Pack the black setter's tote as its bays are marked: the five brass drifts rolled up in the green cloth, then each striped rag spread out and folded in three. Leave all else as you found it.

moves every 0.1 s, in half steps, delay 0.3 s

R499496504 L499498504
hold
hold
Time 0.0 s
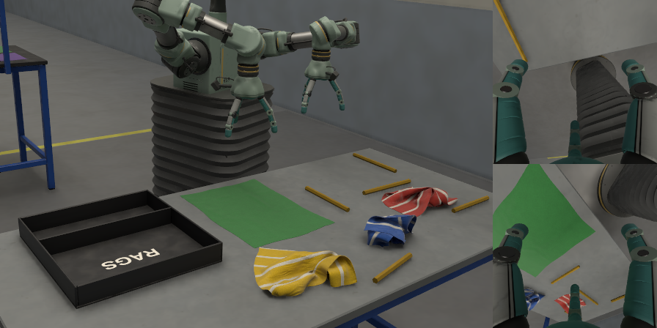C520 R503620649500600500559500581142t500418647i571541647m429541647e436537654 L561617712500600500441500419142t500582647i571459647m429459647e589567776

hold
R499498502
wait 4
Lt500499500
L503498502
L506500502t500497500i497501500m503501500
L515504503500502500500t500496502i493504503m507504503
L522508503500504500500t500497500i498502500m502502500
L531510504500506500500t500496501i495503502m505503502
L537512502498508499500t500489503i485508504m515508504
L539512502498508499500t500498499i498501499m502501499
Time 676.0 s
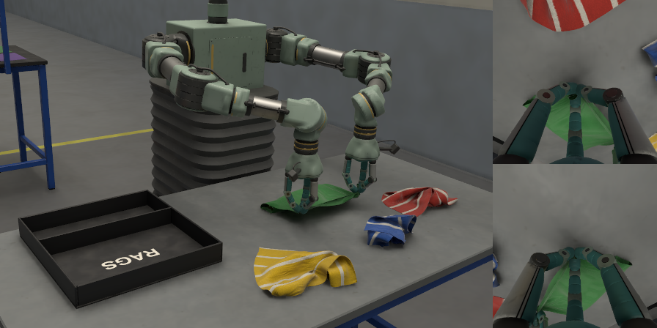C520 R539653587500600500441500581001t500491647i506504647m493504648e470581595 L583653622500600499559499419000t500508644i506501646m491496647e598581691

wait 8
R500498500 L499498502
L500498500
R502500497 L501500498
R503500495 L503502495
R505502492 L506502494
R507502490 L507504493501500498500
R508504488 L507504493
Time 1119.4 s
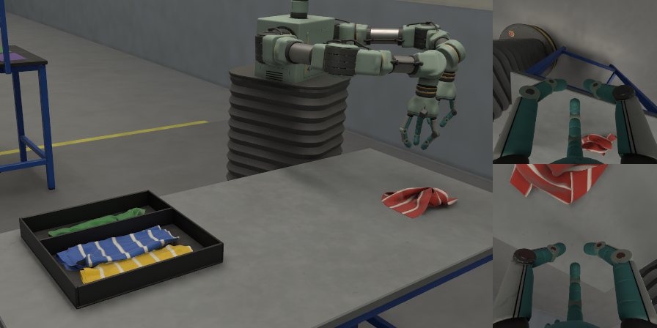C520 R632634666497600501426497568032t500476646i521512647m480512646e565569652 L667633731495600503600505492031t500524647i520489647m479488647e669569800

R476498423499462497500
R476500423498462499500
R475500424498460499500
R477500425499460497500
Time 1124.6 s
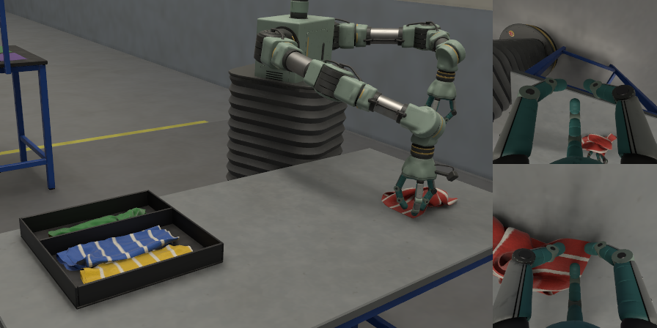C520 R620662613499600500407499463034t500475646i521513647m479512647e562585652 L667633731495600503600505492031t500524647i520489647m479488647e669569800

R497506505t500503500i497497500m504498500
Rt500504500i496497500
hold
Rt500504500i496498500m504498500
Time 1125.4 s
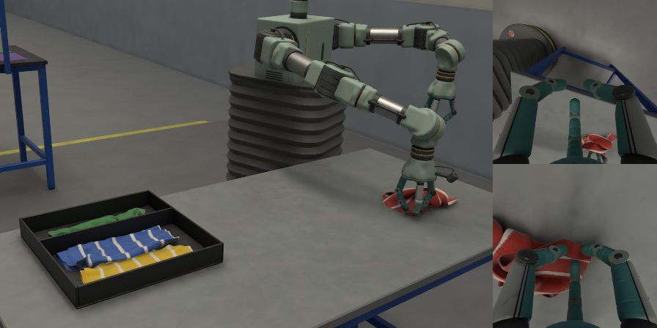C520 R620663613500600500407500463024t500479646i517510646m483510646e563586652 L667633732495600503600505493031t500524647i520489647m479488647e669569800

Rt500505500i496497500m504497500
Rt500505500i496497500m504497500
Rt500504500i496498500m504498500
Rt500504500i496498500m504498500
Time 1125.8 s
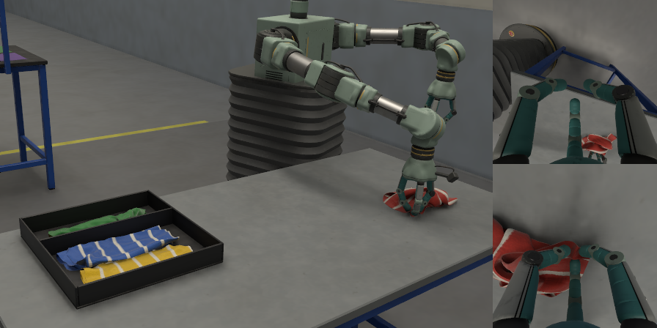C520 R620663613500600500407500463014t500485647i513508647m487508647e563586652 L667633732495600503600505493031t500524647i520489647m479488647e669569800

R495504504t500504500i496498500m504498500
Rt500505500i499500500m501500500
Rt500505497i493496496m507496496
Rt500515491i481489487m519489487
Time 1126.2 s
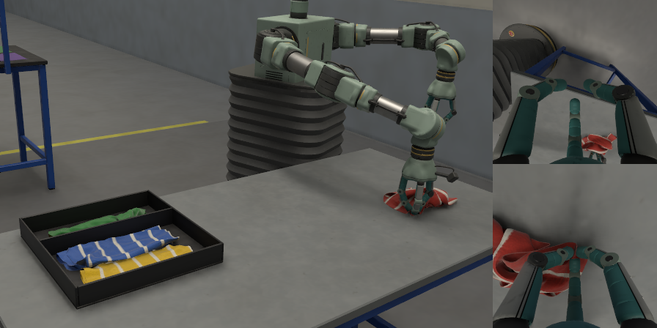C520 R620663613500600500407500463006t500489647i509505647m490505647e563586652 L667633732495600503600505492031t500524647i520489647m479488647e669569800

Rt500523485i471482477m529483477
R494504506t500526483i468481473m532482473
hold
Rm532482474
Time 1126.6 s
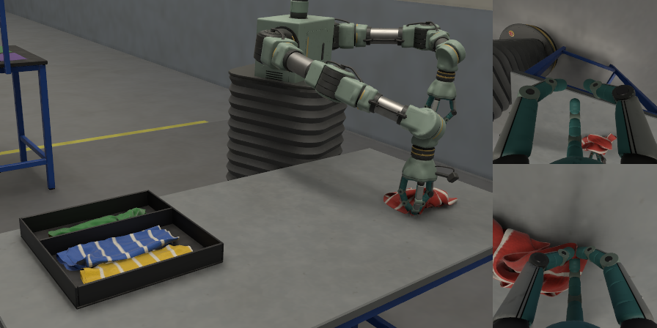C520 R620663613500600500407500463004t500491646i508505647m491505647e564586652 L667633731495600503600505493031t500524647i520489647m479488647e669569800

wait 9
R495506504
R495504504
hold
hold
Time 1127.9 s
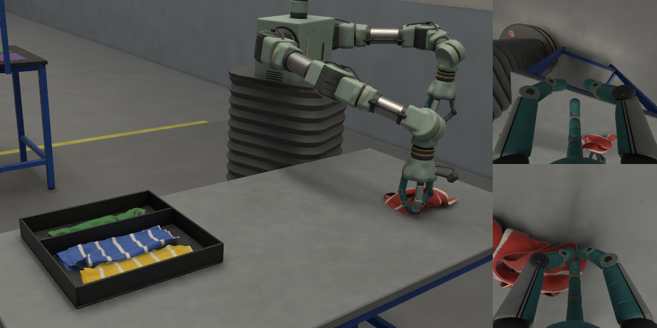C520 R620663613500600500407500463003t500491646i508505646m491505646e563586652 L667633731495600503600505493031t500524647i520489647m479488647e669569800

hold
hold
R494506506
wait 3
R493500503
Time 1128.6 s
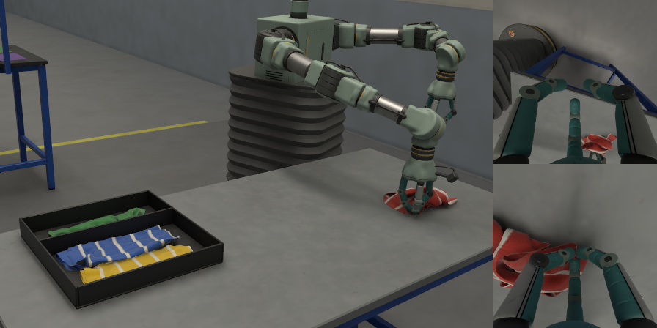C520 R620663613500600500407500463003t500491646i508505646m491505646e563586652 L667633732495600503600505493031t500524647i520489647m479488647e669569800

R491494503
R487482501500502500500
R487468498
R483454496501502498500
R478446493
R469450492500504500500
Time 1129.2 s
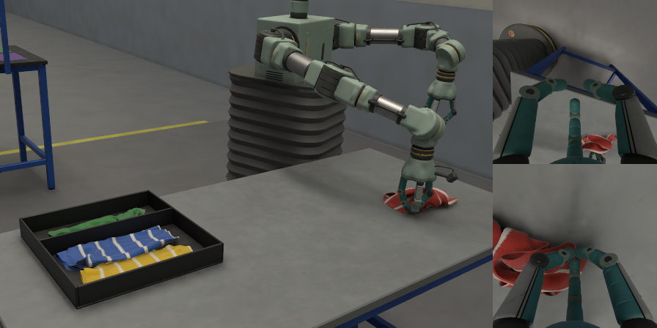C520 R619663613499600500407499463003t500491646i508505646m491505647e562585652 L667633731495600503600505492031t500524647i520489647m479488647e669569800

R461454487500508500500
R454464482500512500500
R451468480500514500500
R449472479502514501500
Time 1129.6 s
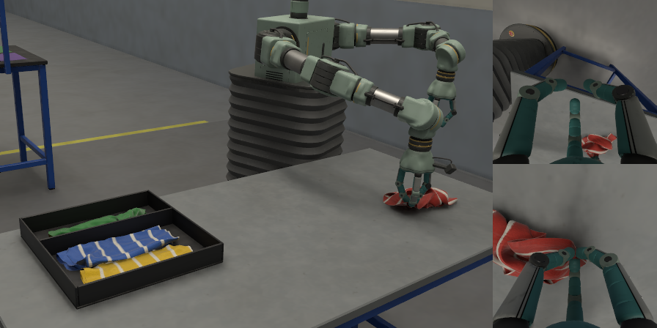C520 R617656611500600500407500464003t500491646i508505646m491505647e558581649 L667633731495600503600505492031t500524647i520489647m479488647e669569800

R449472479500514500500
R449472479500514500500
R447474480500514500500
R447474482500514500500
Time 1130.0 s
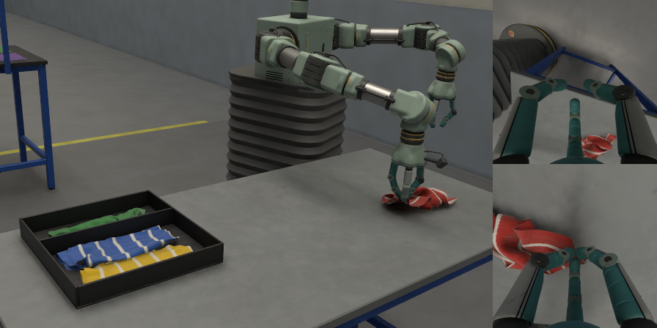C520 R609651608500600500404500471003t500491646i508505646m491505647e551577646 L667633731495600503600505493031t500524647i520489647m479488647e669569800

R445476481500514500500
R446478484500514500500
R443480485500514500500
R443482489500516500500
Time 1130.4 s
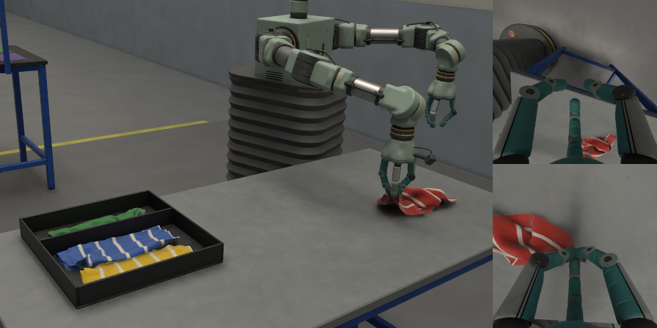C520 R601647604500600500402500479003t500491646i508505646m491505647e543575643 L667633731495600503600505492031t500524647i520489647m479488647e669569800

R440484490500518500500
R439486494499518502500
R439488494499518502500
R440490497500520500500
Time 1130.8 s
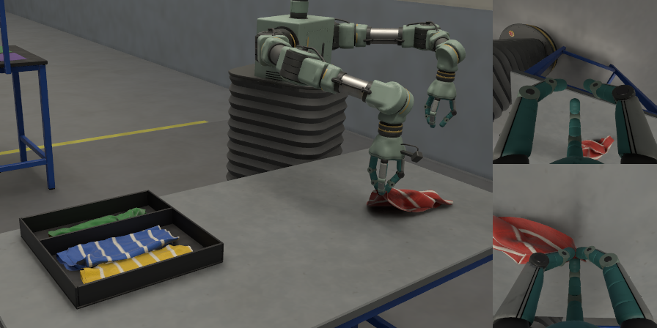C520 R592644600500600500401500487003t500491646i508505646m491505647e535573642 L667633731495600503600505492031t500524647i520489647m479488647e669569800

R439494498500520500500
R438494500500520500500
R438494500500518500500
R439494498500518500500
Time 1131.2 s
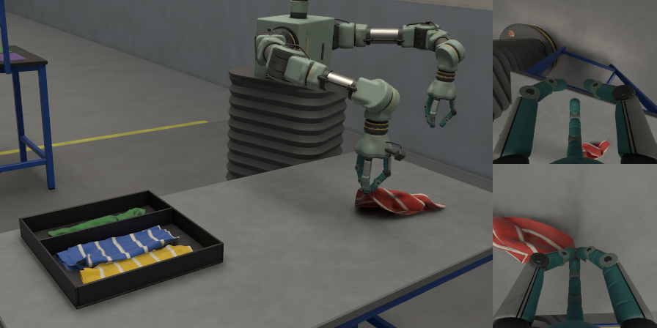C520 R583643599500600500400500497003t500491646i508505646m491505647e526572641 L667633731495600503600505493031t500524647i520489647m479488647e669569800

R441494500500518500500
R441494500500518500500
R441494500500518500500
R443494499500518500500
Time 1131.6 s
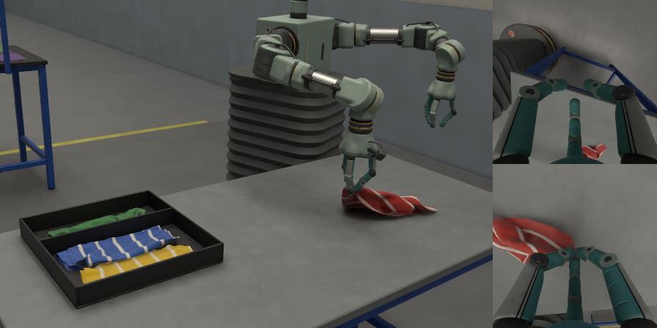C520 R573642598500600500400500508003t500491646i508505646m491505647e516572641 L667633731495600503600505493031t500524647i520489647m479488647e669569800

R450494501500516500500i469482474
R461496501500512500500
R473496501500508500500
hold
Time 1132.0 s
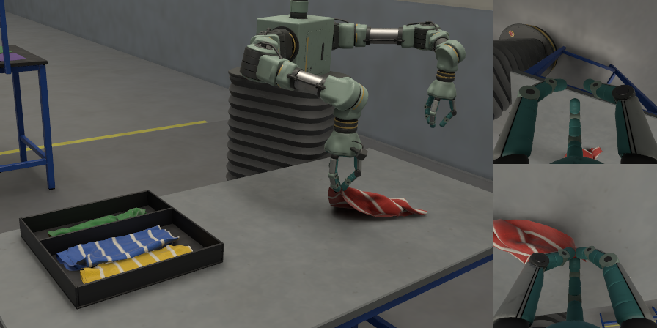C520 R563642598500600500402500518003t500491646i508505646m491505647e508572641 L667633731495600503600505493031t500524647i520489647m479488647e669569800

hold
hold
hold
R494496506500502500500
